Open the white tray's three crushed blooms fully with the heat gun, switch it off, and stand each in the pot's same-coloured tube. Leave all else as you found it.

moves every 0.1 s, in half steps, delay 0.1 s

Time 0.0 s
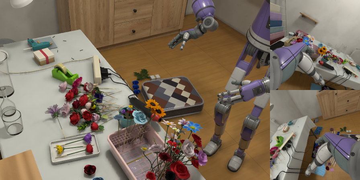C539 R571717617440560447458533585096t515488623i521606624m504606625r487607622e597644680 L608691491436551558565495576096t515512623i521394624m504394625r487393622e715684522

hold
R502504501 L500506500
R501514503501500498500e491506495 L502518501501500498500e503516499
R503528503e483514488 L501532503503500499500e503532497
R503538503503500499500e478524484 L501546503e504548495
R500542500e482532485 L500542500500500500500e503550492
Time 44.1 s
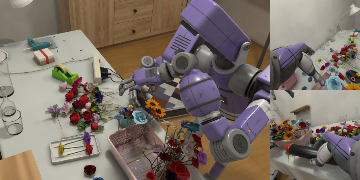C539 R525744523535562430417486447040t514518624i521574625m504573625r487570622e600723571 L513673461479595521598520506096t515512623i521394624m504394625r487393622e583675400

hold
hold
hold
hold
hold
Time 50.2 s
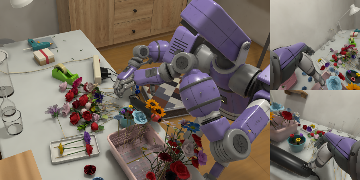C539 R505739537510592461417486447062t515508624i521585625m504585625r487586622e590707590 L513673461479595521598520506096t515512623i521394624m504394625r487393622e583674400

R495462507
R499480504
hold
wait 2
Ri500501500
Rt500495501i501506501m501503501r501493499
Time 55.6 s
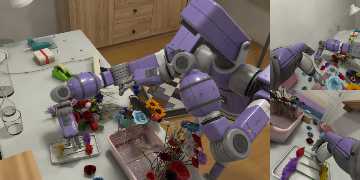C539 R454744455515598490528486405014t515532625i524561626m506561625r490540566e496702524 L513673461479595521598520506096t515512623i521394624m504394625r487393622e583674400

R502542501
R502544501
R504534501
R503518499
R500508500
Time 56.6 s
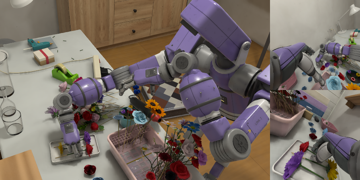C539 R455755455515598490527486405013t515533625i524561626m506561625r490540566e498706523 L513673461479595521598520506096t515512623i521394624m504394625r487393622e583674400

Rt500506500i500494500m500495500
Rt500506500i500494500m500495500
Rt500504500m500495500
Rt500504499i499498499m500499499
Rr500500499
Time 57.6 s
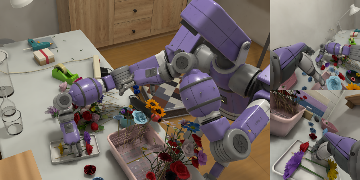C539 R455755455515598490527486405001t515539625i524555626m507556625r490540564e498706523 L513673461479595521598520506096t515512623i521394624m504394625r487393622e583674400

R500470500
R498464499
R498468499
R500478500
R500488500
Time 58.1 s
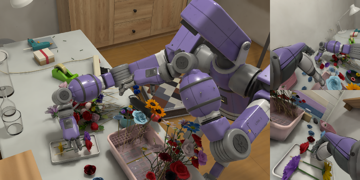C539 R455748455515598490527486405001t515539624i524554626m507556625r490540564e497704524 L513673461479595521598520506096t515512623i521394624m504394625r487393622e583674400

R500496500
hold
hold
R502490507499502497500
R505478515497506490500
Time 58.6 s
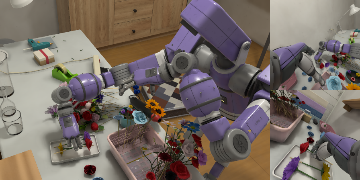C539 R455746455515598490527486405000t515540624i524554626m507556625r490540564e497704525 L513673461479595521598520506096t515512623i521394624m504394625r487393622e583674400

R510462527492512482500
R513450536489516477500e501498556
R514440543488520474500
R516438544487520472500
R516438544487520470500
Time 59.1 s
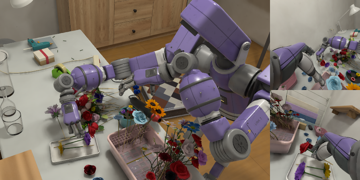C539 R458733464530593478510474404000t515540624i524554626m507556625r490540564e497704536 L513673461479595521598520506096t515512623i521394624m504394625r487393622e583675400

R516440544487520470500
R516438544487520470500
R515438546487520472500
R516438544487520472500
R516440544487518470500
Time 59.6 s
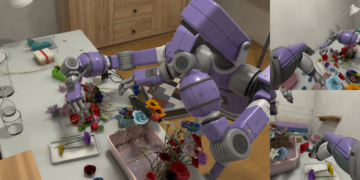C539 R463716475547579461484464408000t515540624i524554626m507556625r490540564e502703553 L513673461479595521598520506096t515512623i521394624m504394625r487393622e583675400

R518440545487520470500
R518442545489520473500e530484564
R518440545489520473500
R518440545487520470500
R524448540487518472500
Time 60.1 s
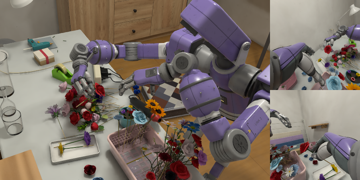C539 R468699486556560443458462418000t515540624i524554626m507556625r490540564e509700570 L513673461479595521598520506096t515512623i521394624m504394625r487393622e583675400

R533456539487518470500
R551482531493518472500
R570508523495520473500
R586528516497520471500
R593538512499518472500
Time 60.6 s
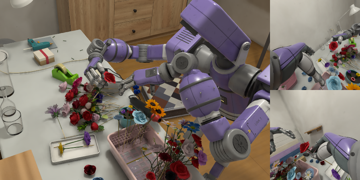C539 R482693494557540428434470431000t515540624i523554626m507556625r490540564e526708580 L513673461479595521598520506096t515512623i521394624m504394625r487393622e583675400

R598542512499518472500
R598542512499518472500e625520525
R597542509501516473500
R592542510501516475500
R571538508500512481500
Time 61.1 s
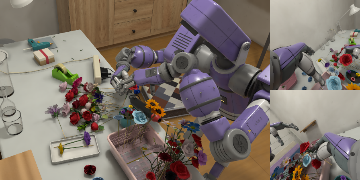C539 R508704496552526419418489444000t515540624i523554626m507555625r490540564e559716588 L513673461479595521598520506096t515512623i521394624m504394625r487393622e583675400

R547530506500508487500
R522522504500504494500
R506514502
R499506502501498498500
hold
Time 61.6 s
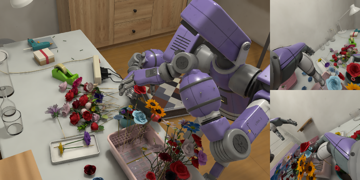C539 R516710498549522416414496449000t515540624i523554626m507556625r490540564e577717587 L513673461479595521598520506096t515512623i521394624m504394625r487393622e583675400

R500500500
hold
hold
R497506501501500503500
R499512502502500505500
R499518504502500507500
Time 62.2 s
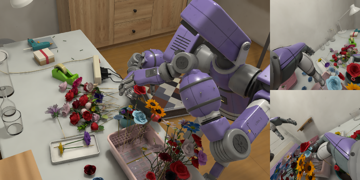C539 R516711498549523416414496449000t515540624i523554626m507556625r490540564e576717587 L513673461479595521598520506096t515512623i521394624m504394625r487393622e583675400

R496524505504500508500
R496530505
R496532505
R496532505
R496532505
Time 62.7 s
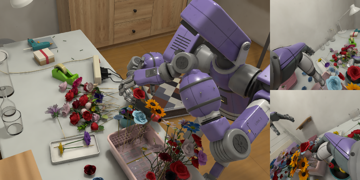C539 R515718499548526417415494448000t515540624i523554626m507555625r490540564e578719585 L513673461479595521598520506096t515512623i521394624m504394625r487393622e583675400

R494532506
R494532506
R497526503
R497518503
R499510502t500502500m500498499
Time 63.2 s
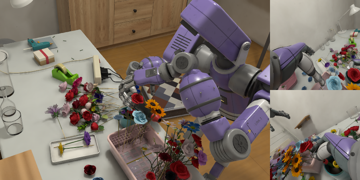C539 R514726500548526417415494448000t515540624i523554626m507556625r490540564e579721583 L513673461479595521598520506096t515512623i521394624m504394625r487393622e583675400

hold
hold
hold
hold
hold
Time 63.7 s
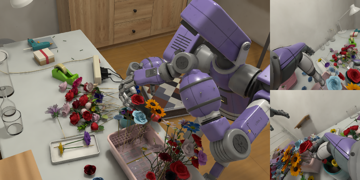C539 R514726500548526417415494448001t515539625i524555626m507555625r490540564e579721583 L513673461479595521598520506096t515512623i521394624m504394625r487393622e583675400

hold
hold
hold
hold
hold
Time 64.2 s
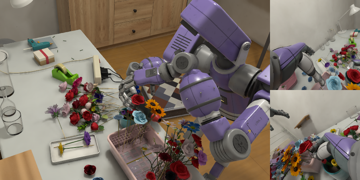C539 R514726500548526417415494448001t515539625i524555626m507555625r490540564e579721583 L513673461479595521598520506096t515512623i521394624m504394625r487393622e583675400

hold
Rt499503499i500498499
Rt500502500i500499500m500499500
Rt500499500i500501500m500501500
hold
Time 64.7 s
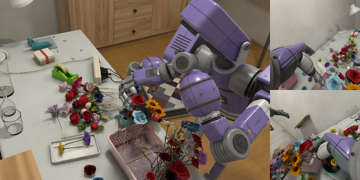C539 R514726500548526417415494448001t515538625i524555626m507555625r490540564e579721583 L513673461479595521598520506096t515512623i521394624m504394625r487393622e583675400

Rt500498500i500502500m500503500
Rt500497500i500503500m500503500
Rt500494500i500506500m500506500r500500501
Rt500491499i500509499m500509500
Rt500493499m500506500r500500502
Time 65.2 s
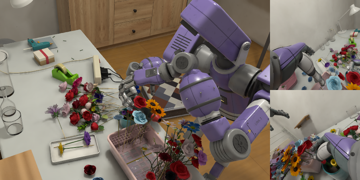C539 R514726500548526417415494448010t515534625i524559626m507560625r490540564e579721583 L513673461479595521598520506096t515512623i521394624m504394625r487393622e583675400

Ri500504500
Rt500499500
R496498505
R492494512t500501500i500499500
R486490522t500503500i500498500
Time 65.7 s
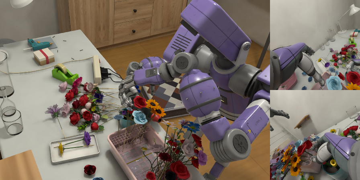C539 R513726501548526417415494448021t515529624i524565626m507565625r490540566e579721583 L513673461479595521598520506096t515512623i521394624m504394625r487393622e583675400

R480484533r500500499
R471472532501496504500i500497500m500498500r500500501
R459458526503492510500t500502500m500499500r500500499
R447444511507486515500
R439436497509482522500r500500501
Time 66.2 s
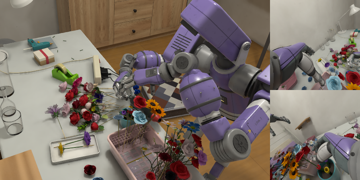C539 R505719508550530419417491445015t515532624i524561626m507563625r490540565e572719586 L513673461479595521598520506096t515512623i521394624m504394625r487393622e583675400

R440446485508478524500m500498500r500500501
R440466477508478526500
R448494469508478526500e406476490
R453514464510476527500
R458524464510476527500
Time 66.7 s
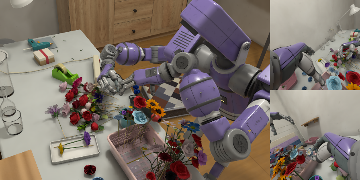C539 R490711503557549433434478428014t515532624i524561626m507562625r490540566e544713586 L513673461479595521598520506096t515512623i521394624m504394625r487393622e583674400

R458528462510478527500
R458528462508478526500
R458528462508478526500
R458526462510478527500
R458528462509476529500
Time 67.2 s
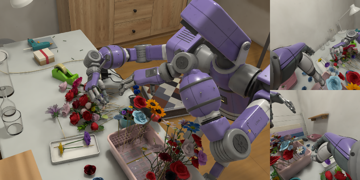C539 R479719494556567451458471414014t515532624i524561626m507561625r490540566e524707579 L513673461479595521598520506096t515512623i521394624m504394625r487393622e583674400

R460528462510476527500
R458528462510478527500
R458526462509478529500
R460526462507476528500
R460528462508476526500
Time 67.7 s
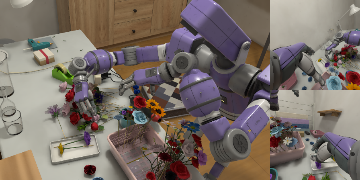C539 R468727484546583468486472405014t515532624i524561626m507561625r490540566e508703565 L513673461479595521598520506096t515512623i521394624m504394625r487393622e583674400

R461528461510478527500
R461526461509478529500
R459526460509476529500
R461528461510476527500
R464528464508478524500
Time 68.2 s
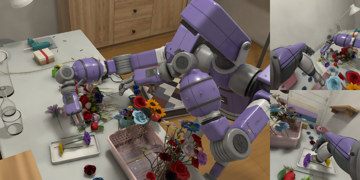C539 R457735475529594484514479403014t515532624i524561626m507561625r490540566e499703544 L513673461479595521598520506096t515512623i521394624m504394625r487393622e583674400

R470530472505482521500
R480532480505488517500
R489528490503494510500
R495520496
R498512499
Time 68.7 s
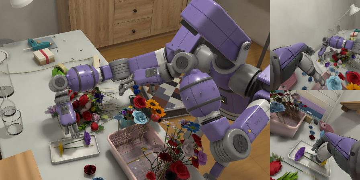C539 R450743469517598491528486405014t515532624i524561626m507561625r490540566e495701531 L513673461479595521598520506096t515512623i521394624m504394625r487393622e583674400

R500506500
hold
hold
hold
R502514501
R503528499
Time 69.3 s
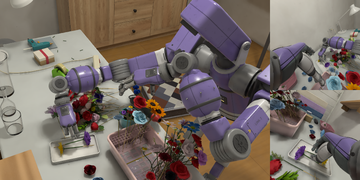C539 R450744469517598491528486405014t515532624i524561626m507561625r490540566e496701530 L513673461479595521598520506096t515512623i521394624m504394625r487393622e583674400

R503542499
R503544499
R502536501
R500520500
R500508500
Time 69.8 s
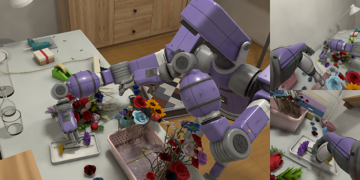C539 R451753469517598491528486405014t515532624i524561626m507561625r490540566e497704528 L513673461479595521598520506096t515512623i521394624m504394625r487393622e583674400

hold
R500502500
Rt500505500i500494500m500496500
hold
Rt500505500i500494500m500495500
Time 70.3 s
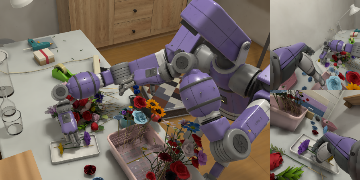C539 R451755469517598491528486405012t515533624i524560626m507561625r490540566e497704528 L513673461479595521598520506096t515512623i521394624m504394625r487393622e583674400

Rt500505500i500494500m500495500
Rt500505500i500495500m500495500
Rt500503500i500497499m500495500
Rt500503499i499496499m499499500
Rr500500499
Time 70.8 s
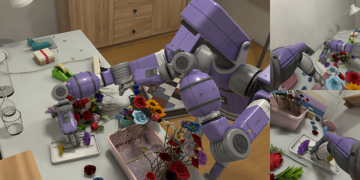C539 R451754469517598491528486405001t515538625i524553626m507554626r490540566e497704528 L513673461479595521598520506096t515512623i521394624m504394625r487393622e583674400

Rt500504498i499497499m500499499r500500498
Rt500503499i500497499
R500494500r500500498
R500486500
R500476500
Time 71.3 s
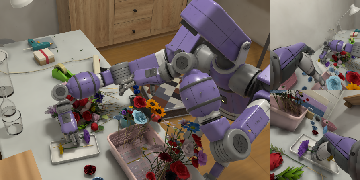C539 R451754469517598491528486405000t515541624i524551626m507553625r490540564e497704528 L513673461479595521598520506096t515512623i521394624m504394625r487393622e583674400

R500466500
R500466500
R500472500
R500482500
hold
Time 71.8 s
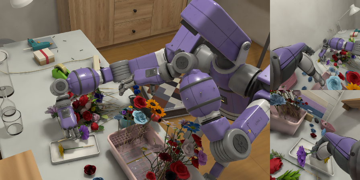C539 R451747469517598491528486405000t515541624i524550625m507553625r490540563e496702530 L513673461479595521598520506096t515512623i521394624m504394625r487393622e583674400

hold
hold
hold
R500502500500508500500
R500502500500518500500
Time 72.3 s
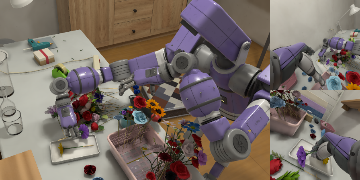C539 R451746469517598491528486405000t515541624i524550625m507553625r490540563e496702530 L513673461479595521598520506096t515512623i521394624m504394625r487393622e583674400

R500504500500526500500e512514545
R500506500500532500500
R502508501500536500500
R502506501500536500500
R501506503500536500500
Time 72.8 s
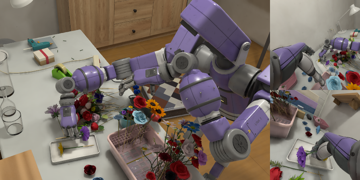C539 R451747469514598487504487401000t515541624i524550625m507553625r490540563e499706541 L513673461479595521598520506096t515512623i521394624m504394625r487393622e583675400

R502506501498534499500
R500510500497528501500
R500514500500518500500
R500516500500510500500
R500514500i499499500
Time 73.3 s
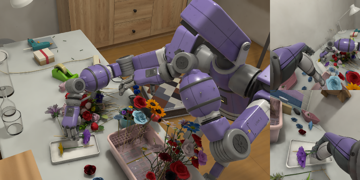C539 R451749469510598484477486404000t515541624i524550625m507553625r490540563e503708550 L513673461479595521598520506096t515512623i521394624m504394625r487393622e583675400

R500508500t500497501i500504501m500504501
Rt500488501i502513501m500513501r500500502
Rt500482500i501518499m500518500r500500503
Rt500484500i500518499
hold
